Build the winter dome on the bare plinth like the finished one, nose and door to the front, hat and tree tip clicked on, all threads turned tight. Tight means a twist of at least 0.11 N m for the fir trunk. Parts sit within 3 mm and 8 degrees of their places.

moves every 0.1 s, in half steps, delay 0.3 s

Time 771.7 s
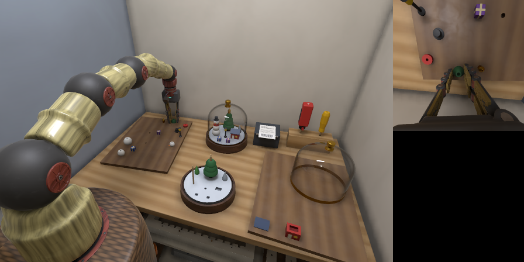C533 R462657529500600502402500518029e443556428

hold
hold
hold
R501484493499498498490
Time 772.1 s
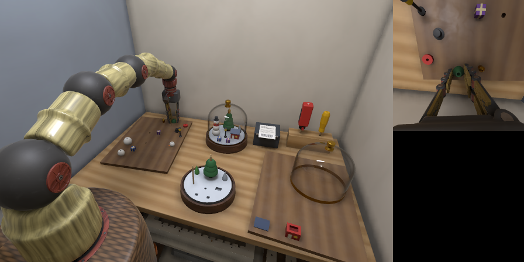C533 R462657529500600503402499518029e443555428

R502466490
R507438477500500500500
R516420458
R526420436
R531436418
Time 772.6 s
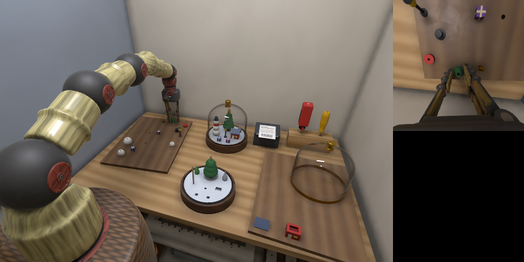C533 R462653528501600503401500517029e443547427

R535452407
R537462404
R538468401
R539472399
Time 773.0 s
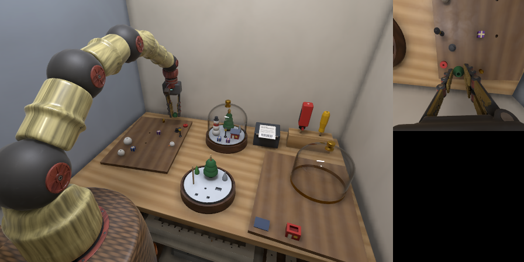C533 R468638514501600504402500517029e445523416

R539474397
R539476397
R539476399
R541476398
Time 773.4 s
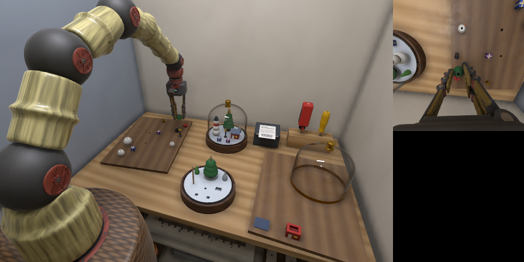C533 R475633496501600504402500517029e448510406

R541476398
R539478399
R539476399
R539476399
